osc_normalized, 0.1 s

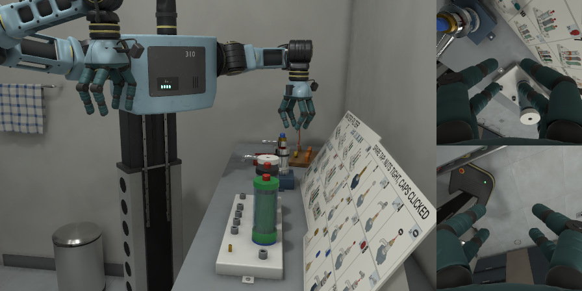R 351 -302 351, -1 0 -100, 45 -89 0, 56, tips 19 -36 131, 19 36 131, -19 36 131, -19 -36 131. L 320 299 241, 1 -2 -100, 100 4 1, 27, tips 19 21 131, 19 -21 131, -19 -21 131, -19 21 131. Base. Camera 1124 -582 464, -79 57 -24, 59 81 0

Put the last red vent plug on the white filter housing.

[0.000, 0.000, 0.000, 0.000, 0.000, 0.000, -0.02, 0.000, 0.000, 0.000, 0.000, 0.000, 0.000, 0.000, 0.000, 0.000, 0.000, 0.000, 0.000, -0.056, 0.132, -0.021, 0.002, -0.004, 0.011, 0.52, 0.000, 0.000, 0.000, 0.000, 0.000, 0.000, 0.000, 0.000, 0.000, 0.000, 0.000, 0.000, 0.000, 0.000, 0.000]
